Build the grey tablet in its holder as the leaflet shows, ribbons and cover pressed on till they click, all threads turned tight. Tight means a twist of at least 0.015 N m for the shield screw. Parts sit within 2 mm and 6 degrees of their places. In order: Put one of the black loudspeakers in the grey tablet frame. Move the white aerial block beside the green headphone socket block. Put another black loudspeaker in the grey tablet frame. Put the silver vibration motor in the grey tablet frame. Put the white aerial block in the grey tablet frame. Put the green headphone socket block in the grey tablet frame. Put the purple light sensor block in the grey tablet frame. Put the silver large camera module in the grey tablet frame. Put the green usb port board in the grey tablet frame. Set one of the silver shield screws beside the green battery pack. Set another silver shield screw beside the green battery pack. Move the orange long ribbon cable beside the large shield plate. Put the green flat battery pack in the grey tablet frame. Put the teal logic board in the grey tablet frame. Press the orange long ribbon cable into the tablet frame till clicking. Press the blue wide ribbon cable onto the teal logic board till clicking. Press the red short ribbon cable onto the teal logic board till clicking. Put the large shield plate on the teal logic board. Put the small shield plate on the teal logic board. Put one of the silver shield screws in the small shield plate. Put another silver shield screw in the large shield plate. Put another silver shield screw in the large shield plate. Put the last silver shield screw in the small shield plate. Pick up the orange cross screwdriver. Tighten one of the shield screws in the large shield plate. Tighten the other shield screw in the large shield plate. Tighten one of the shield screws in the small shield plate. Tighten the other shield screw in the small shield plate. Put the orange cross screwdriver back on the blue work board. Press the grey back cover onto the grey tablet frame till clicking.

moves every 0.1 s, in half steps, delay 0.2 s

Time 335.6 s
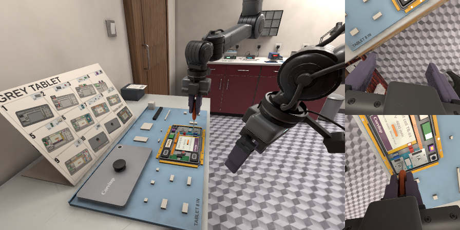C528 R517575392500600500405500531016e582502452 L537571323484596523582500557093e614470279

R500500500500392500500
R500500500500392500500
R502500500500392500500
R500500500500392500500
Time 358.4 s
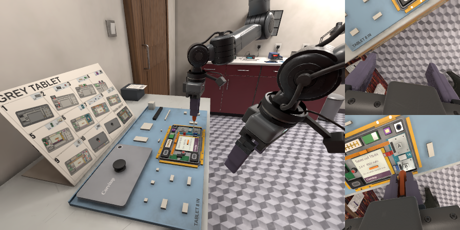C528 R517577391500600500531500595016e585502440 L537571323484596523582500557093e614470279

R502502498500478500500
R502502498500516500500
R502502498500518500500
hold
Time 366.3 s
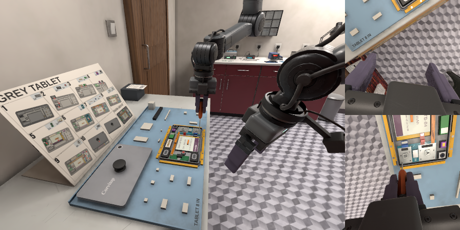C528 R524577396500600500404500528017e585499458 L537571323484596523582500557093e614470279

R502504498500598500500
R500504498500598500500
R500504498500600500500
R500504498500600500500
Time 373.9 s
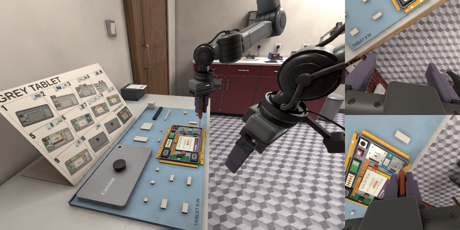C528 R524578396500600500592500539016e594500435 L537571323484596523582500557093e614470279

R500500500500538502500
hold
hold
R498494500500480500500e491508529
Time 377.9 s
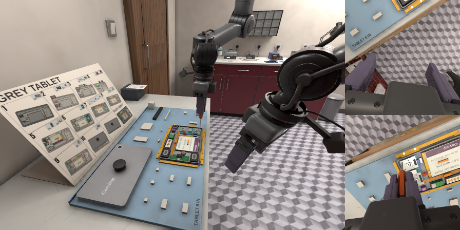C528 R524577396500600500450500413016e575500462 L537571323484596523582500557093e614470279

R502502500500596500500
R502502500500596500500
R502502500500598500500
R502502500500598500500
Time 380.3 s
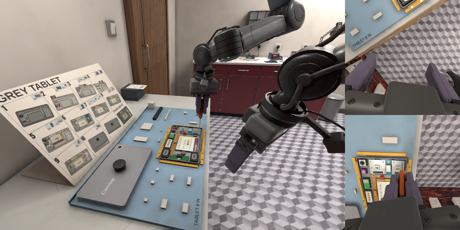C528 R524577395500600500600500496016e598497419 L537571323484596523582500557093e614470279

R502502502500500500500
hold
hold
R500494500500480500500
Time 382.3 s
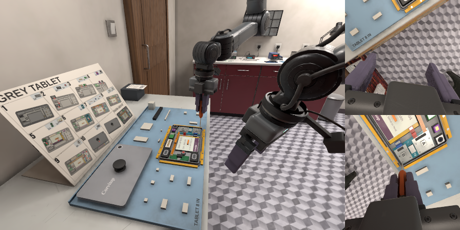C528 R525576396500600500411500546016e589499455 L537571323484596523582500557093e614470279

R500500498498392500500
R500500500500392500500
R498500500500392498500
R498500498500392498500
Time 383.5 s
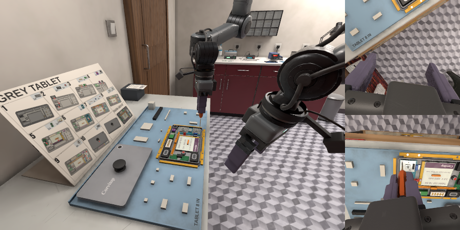C528 R524576396500600500502500400016e572500462 L537571323484596523582500557093e614470279

R498508500500512500500
R498508500500526500500
R500506500500544500500
R502504500500568500500
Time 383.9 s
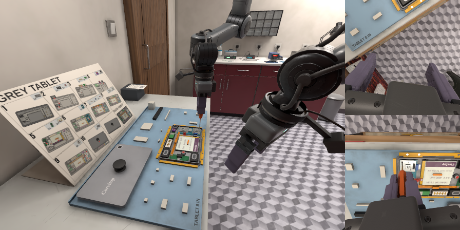C528 R524577396500600500495500400016e572500462 L537571323484596523582500557093e614470279

R502504500498586500500
R502504500498594500500
R502504500500594500500
R502504498500594500500
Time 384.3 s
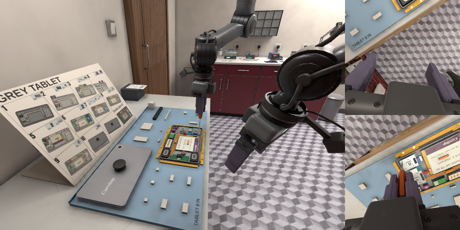C528 R524578396500600500444500417016e577500461 L537571323484596523582500557093e614470279

R502504498498596500500
R502504498498596500500
R502504498498596500500
R500502498500596500500
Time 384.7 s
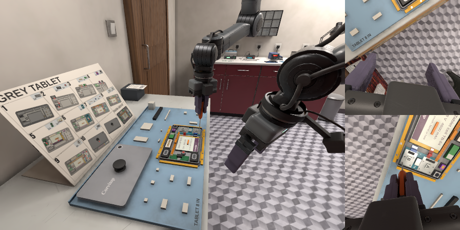C528 R524578396500600500403500475016e583500459 L537571323484596523582500557093e614470279

R500502498500596500500
R500502498500594500500
R500502498500594500500e518500476
R500502500500596500500
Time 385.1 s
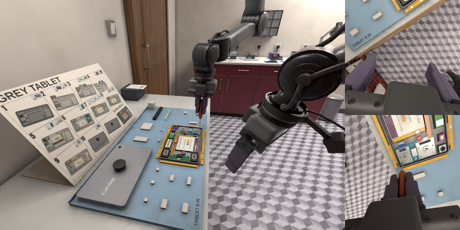C528 R524578396500600500411500545016e587499456 L537571323484596523582500557093e614470279

R502502500500596502500
R502502500500594500500
R500500500500594500500
R500500498500594500500
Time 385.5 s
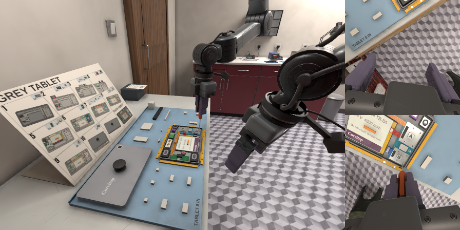C528 R524578396500600500463500593016e590500452 L537571323484596523582500557093e614470279

R500500500498594500500
R500500498500592500500e515500444
R500500498500592500500
R500500498500594500500
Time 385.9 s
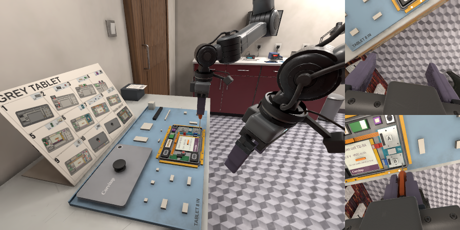C528 R524578396500600500534500594016e592500444 L537571323484596523582500557093e614470279

R500500498498594500500
R500500498500594500500
R500500498500590500500e515484422
R500500500500578500500e511488449
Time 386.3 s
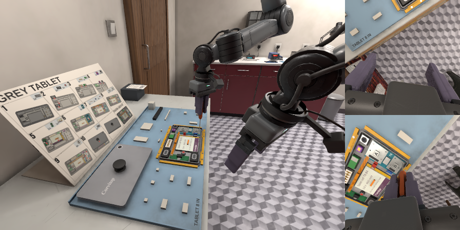C528 R524578396500600500588500547016e596499429 L537571323484596523582500557093e614470279

R500500500500562500500e506492473
R500500500498534500500
R500500500500510500500
hold
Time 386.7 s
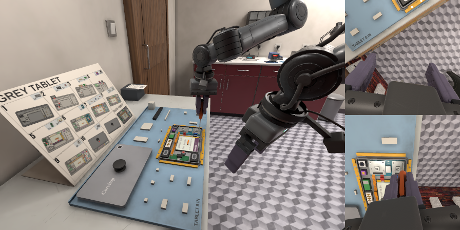C528 R524578396500600500600500495016e598496417 L537571323484596523582500557093e614470279

hold
R500494500500480500500
R500488500500456500500
R498492500500428500500e482520572
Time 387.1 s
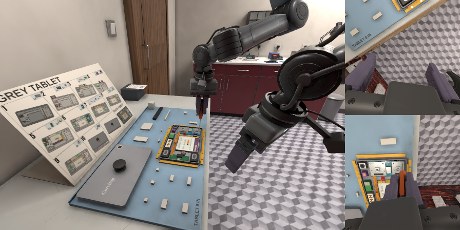C528 R524578396500600500600500495016e598496416 L537571323484596523582500557093e614470279

R498498498498404500500e478520586
R500500500500392498500
R500498500500390498500
R498498500498392500500
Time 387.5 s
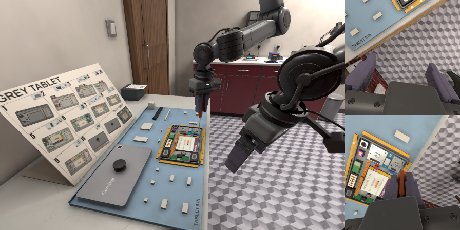C528 R524577396500600500585500553016e595500430 L537571323484596523582500557093e614470279

R500500500498392500500
R502500500498392500500
R500498498498392500500
R500500498500392500500
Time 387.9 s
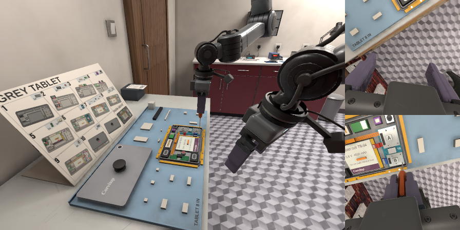C528 R524577396500600500516500599016e591501445 L537571323484596523582500557093e614470279

R498500500500392500500
R500500500500392500500
R502500500500392498500
R500500500500392498500
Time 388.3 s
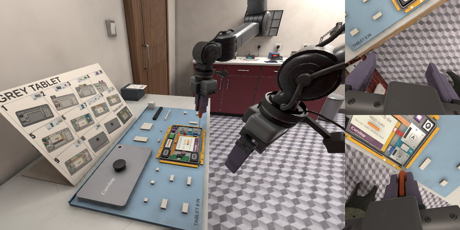C528 R524576396500600500438500578016e589500453 L537571323484596523582500557093e614470279

R498500500498392500500
R500500498498392500500
R502500498500390500500
R500500500500390500500
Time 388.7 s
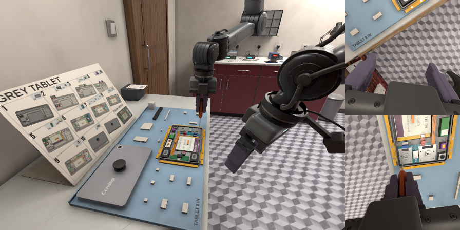C528 R524576396500600500400500507016e587499457 L537571323484596523582500557093e614470279

R500500502500392498500
R502500500500392498500
R500500498500392500500
R498500500500392500500
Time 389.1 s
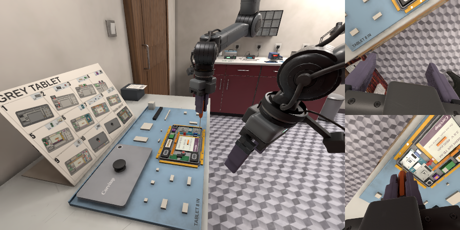C528 R524576396500600500429500430016e582500460 L537571323484596523582500557093e614470279

R500500500500398498500e468502505
R502500500500438498500
R502500500500480500500
R500500500500498500500
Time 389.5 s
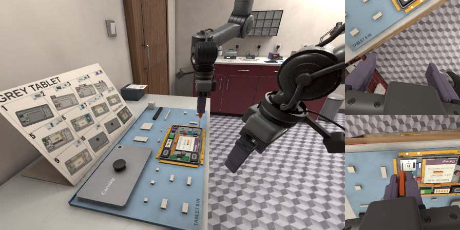C528 R524576396500600500497500400016e574500462 L537571323484596523582500557093e614470279

hold
hold
hold
hold
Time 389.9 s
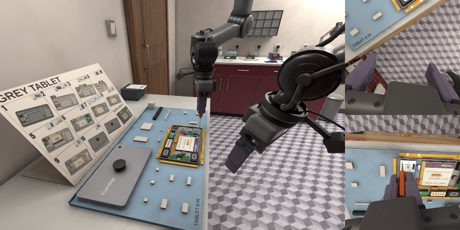C528 R524576396500600500501500400016e573500462 L537571323484596523582500557093e614470279

R500504500500508500500
R500508500500516500500
R500508500500530500500
R500506500500544500500
R502504500500566500500
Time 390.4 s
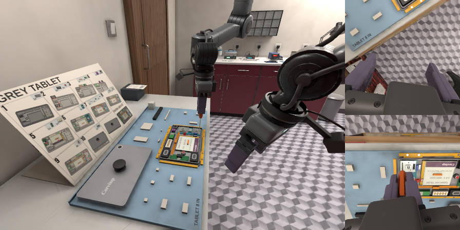C528 R524577396500600500494500400016e573500462 L537571323484596523582500557093e614470279

R502504500500586500500
R502504500498594500500
R502504500498596500500
R502504498500596500500
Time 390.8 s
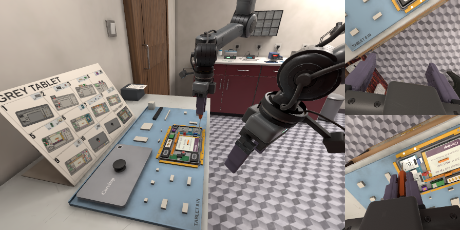C528 R524578396500600501449501414016e578500461 L537571323484596523582500557093e614470279

R500504498500596500500
R500504498498596500500
R500504500498596500500
R500504500500596500500
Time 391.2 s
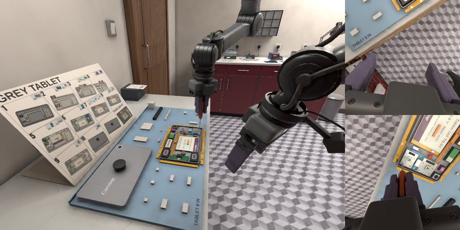C528 R524578396500600501405500470016e584499459 L537571323484596523582500557093e614470279

R500504500500596500500
R500504500500596500500
R500504500500596500500
R500504500500596500500
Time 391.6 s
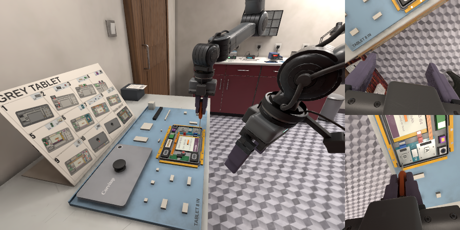C528 R524578396500600500409500541016e588499456 L537571323484596523582500557093e614470279

R500504498500596502500
R500502500500596502500e515504463
R500502500498596500500
R504502498498596500500
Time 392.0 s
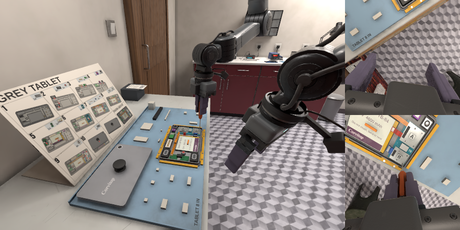C528 R524578396500600500459500591016e589500452 L537571323484596523582500557093e614470279

R502502498500596500500
R500502498500596500500
R500502498500596500500
R500500498498594500500e516492434
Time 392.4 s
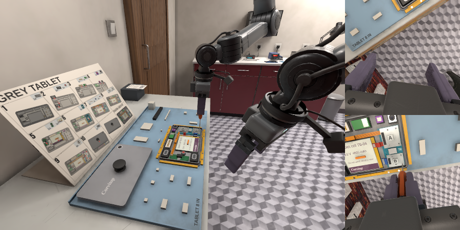C528 R524578396499600500530500595016e593500441 L537571323484596523582500557093e614470279

R500500498498594500500
R500500500498596500500
R500500498500594500500e515478420
R500500498500580500500e506488457
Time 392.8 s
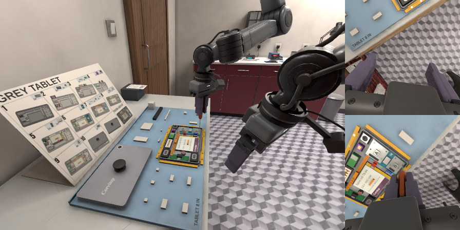C528 R524578396500600500586500551016e596499427 L537571323484596523582500557093e614470279

R500500500498562500500e501498494
R500500500498536500500
hold
hold
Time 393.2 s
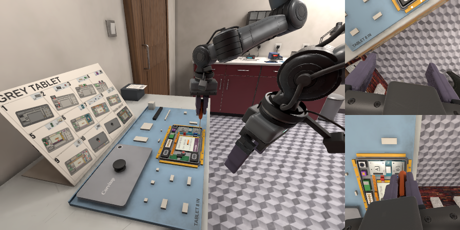C528 R524578396500600500600500492016e598496417 L537571323484596523582500557093e614470279

hold
R500494500500480500500e494508527
R500488498500456500500
R498492500500428500500
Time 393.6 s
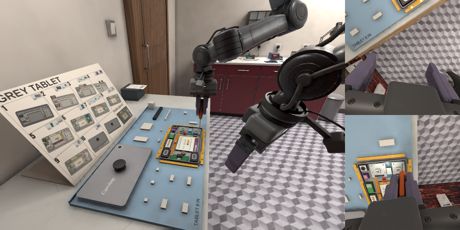C528 R524578396500600500599500487016e598496417 L537571323484596523582500557093e614470279

R498498500500404500500
R498500502500394500500e482512586
R500500500498392498500
R500498500498390498500
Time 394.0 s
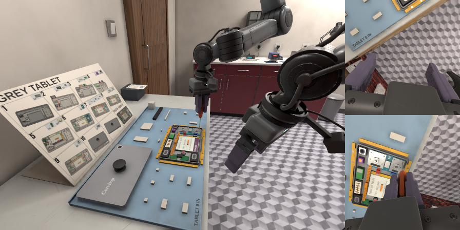C528 R524577396499600501592500538016e594500431 L537571323484596523582500557093e614470279

R500498498498390500500
R500500498500392500500
R500500498500392500500
R498500500498392500500
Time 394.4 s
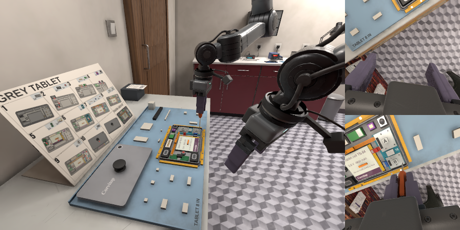C528 R524577396500600500533500594016e591500446 L537571323484596523582500557093e614470279

R502500500498392500500
R502500498500392500500
R500500500500392500500
R498498500500392498500
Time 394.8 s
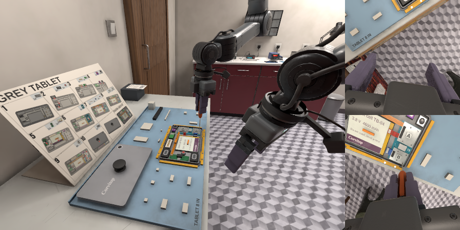C528 R524577395500600500452500588016e589500453 L537571323484596523582500557093e614470279

R500500500500392498500
R500500500500392500500
R502500500498392500500
R500500500498390500500
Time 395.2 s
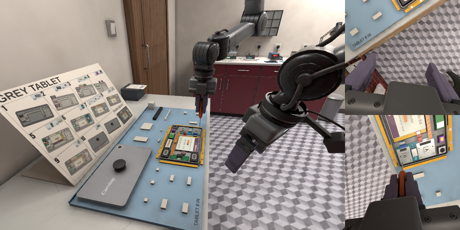C528 R524577396500600500403500523016e586499457 L537571323484596523582500557093e614470279

R500500500500390500500
R500500500500392500500
R500500500500392498500
R502500500500392498500
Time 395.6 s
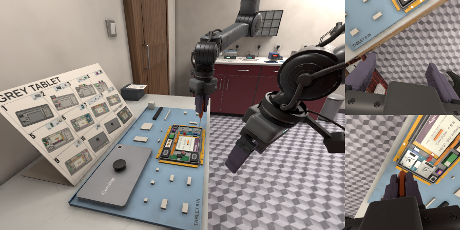C528 R524577396500600500418500443016e581500460 L537571323484596523582500557093e614470279

R500500498500400500500e463502507
R500500500500438500500
hold
R502500500500498500500
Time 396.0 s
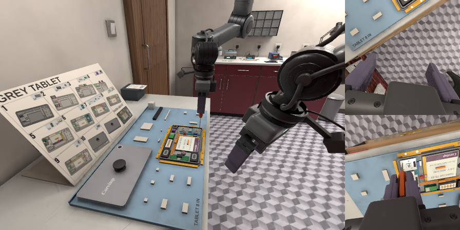C528 R524577396500600500485500401016e573500462 L537571323484596523582500557093e614470279

hold
hold
R500504500500504500500
R500508498500510500500
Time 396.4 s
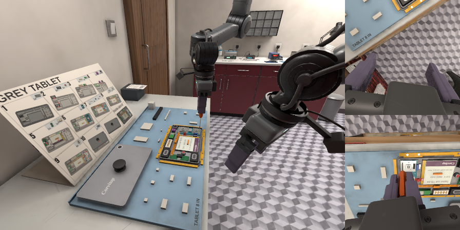C528 R524577396500600500494500400016e572500463 L537571323484596523582500557093e614470279

R500508500500526500500
R500506500500544500500
R500504498500568500500
R500504498500588500500
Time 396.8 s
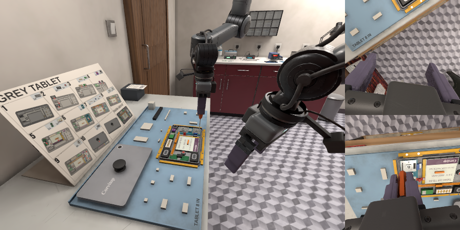C528 R524578396500600500484500401016e572500463 L537571323484596523582500557093e614470279

R500504500498596500500
R500504500498596500500
R500504498498598500500
R500504498500598500500
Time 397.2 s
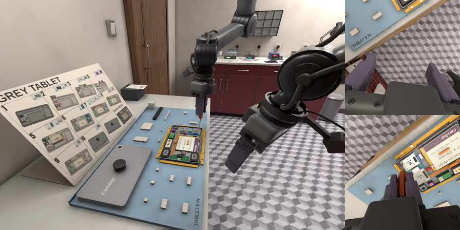C528 R524578396500600501431500428016e579500461 L537571323484596523582500557093e614470279

R500504498500598500500
R500504500500598502500
R500504500498598502500
R500504500498598500500
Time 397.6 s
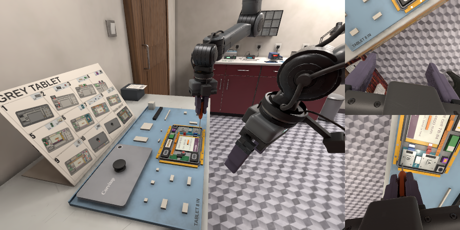C528 R524578396501600501400501493016e584500458 L537571323484596523582500557093e614470279

R500504500500598500500
R500504500500596500500
R500504500500598500500
R500504500500598500500
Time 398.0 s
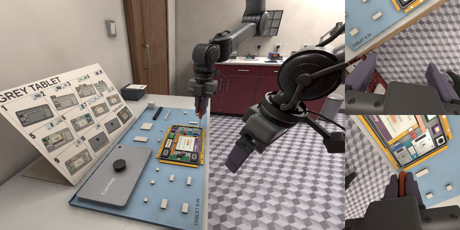C528 R524578396500600500422500563016e588500455 L537571323484596523582500557093e614470279

R500504500498598500500e519502460
R500504500498596500500
R502502500500584500500
R502502500500566500500
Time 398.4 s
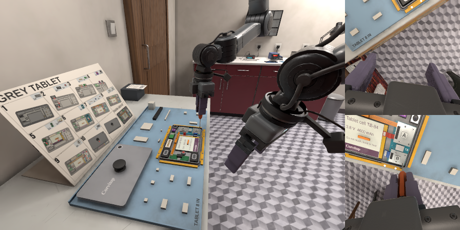C528 R524578396500600500484500599016e590500449 L537571323484596523582500557093e614470279

R502502500500538500500
hold
hold
R498504500500468500500
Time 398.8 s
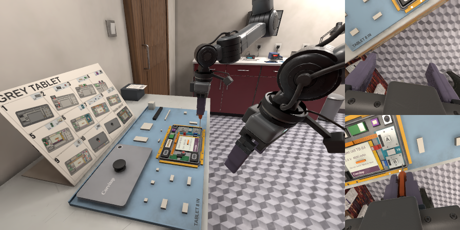C528 R524578396500600500532500595016e592500444 L537571323484596523582500557093e614470279

R498504500500444500500
R498504500498474500500
R500504500500514500500
R500504498500518500500
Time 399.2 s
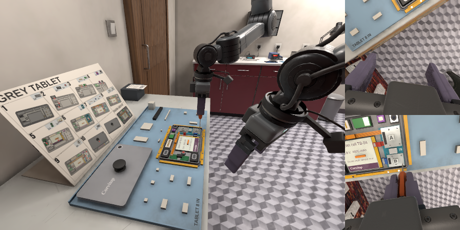C528 R524578396500600500513500599016e591500446 L537571323484596523582500557093e614470279

R500504500500508500500
hold
hold
R500504500500474500500
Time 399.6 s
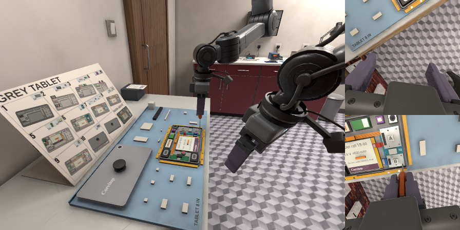C528 R524578396500600500521500598016e591500445 L537571323484596523582500557093e614470279

R498504500500454500500
R498504500500482500500
R500504500500516500500
R500504500500520502500
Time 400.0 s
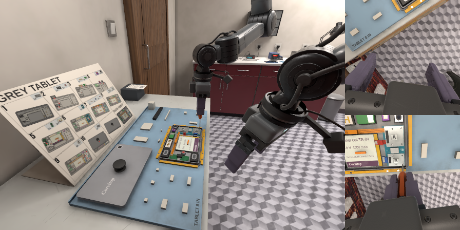C528 R524578396500600500504500600016e591500447 L537571323484596523582500557093e614470279

hold
hold
hold
R500504500500518500509
